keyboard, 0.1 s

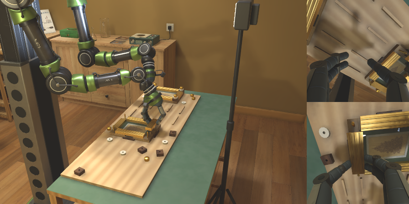R -10 679 1223, 0 100 0, -93 0 36, 25, tips 0 -22 145, 12 20 146, -12 20 147. L -28 634 1414, 0 100 0, 16 0 -99, 42, tips 0 30 145, 12 -29 147, -12 -29 147. Camera 1572, -1 43 90, 100 1 0

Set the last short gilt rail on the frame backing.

R> f7 x15 L> x1
